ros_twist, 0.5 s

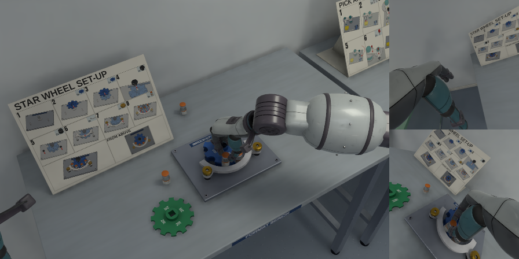R 711 -462 78, 3 0 -100, 100 -1 3, 6, tips 21 39 153, 24 75 155, 9 56 78. L 778 144 314, 0 1 -100, -100 -1 0, 119, tips 22 14 152, 30 -130 154, 6 -130 154. Camera 267 107 946, 49 -49 -72, -75 -66 -6

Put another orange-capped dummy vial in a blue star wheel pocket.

right_twist: {linear: {x: 0.000, y: 0.000, z: -0.023}, angular: {x: 0.00, y: 0.00, z: 0.00}}
right_gripper: {position: 0.000}
right_thumb: {thumb_x: 0.000, thumb_y: 0.000, thumb_z: 0.000}
right_index: {index_x: 0.000, index_y: 0.000, index_z: 0.000}
right_middle: {middle_x: 0.000, middle_y: 0.000, middle_z: 0.000}
left_twist: {linear: {x: 0.000, y: 0.000, z: 0.000}, angular: {x: 0.00, y: 0.00, z: 0.00}}
left_gripper: {position: 0.119}
left_thumb: {thumb_x: 0.000, thumb_y: 0.000, thumb_z: 0.000}
left_index: {index_x: 0.000, index_y: 0.000, index_z: 0.000}
left_middle: {middle_x: 0.000, middle_y: 0.000, middle_z: 0.000}
